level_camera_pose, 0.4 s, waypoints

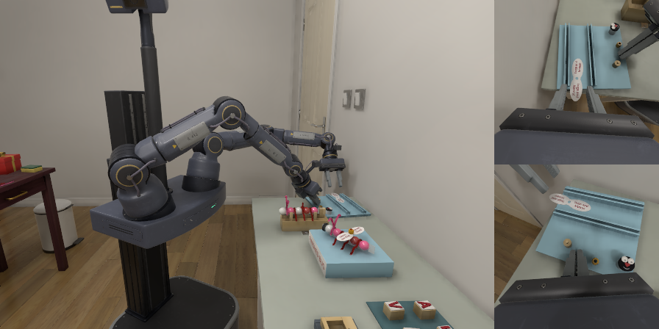R 283 416 993, 54 78 32, 51 0 -86, 2. L 398 384 1116, 3 79 -62, -100 0 -5, 38. Base. Camera 442, 0 25 97, 100 0 0
R571604498554578532551500414002 L600596529503579438400500495038 B500500500

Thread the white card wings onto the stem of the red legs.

R571606498553579531551500414006 L600597529503580440400500495038
